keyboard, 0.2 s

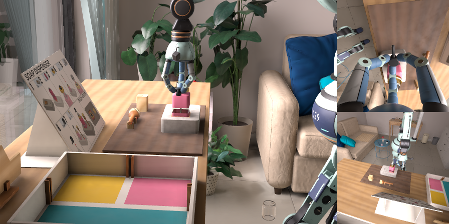R 37 364 1575, -2 100 -2, -77 0 63, 20, tips 0 -16 146, 16 9 146, -16 9 146. Base. Camera 537, 0 27 96, 100 -1 0

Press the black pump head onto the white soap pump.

> d3 r19 w24 q18 x15
